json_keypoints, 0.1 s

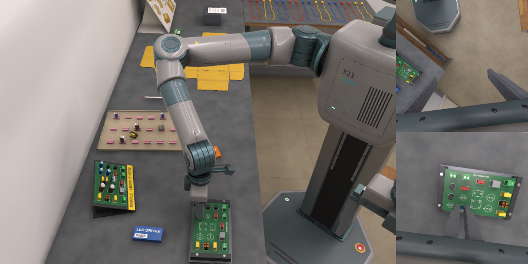R 575 -223 54, 0 1 -100, 77 64 0, 12. L 559 227 362, 0 0 -100, 0 100 0, 128. Base. Camera 1044 204 992, -53 -50 -68, -69 73 1
{"right": {"points": [575.6, -223.8, 174.0, 562.9, -233.3, 54.0, 587.2, -213.0, 54.0]}, "left": {"points": [559.2, 226.6, 481.9, 558.8, 300.6, 361.9, 558.8, 152.6, 361.8]}, "base": [0.0, 0.0, 0.000]}

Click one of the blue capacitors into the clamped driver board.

{"right": {"points": [575.0, -223.9, 171.3, 567.0, -229.6, 51.3, 582.3, -216.8, 51.3]}, "left": {"points": [559.0, 226.6, 481.8, 558.7, 300.6, 361.9, 558.8, 152.6, 361.8]}, "base": [-0.1, -0.1, 0.000]}
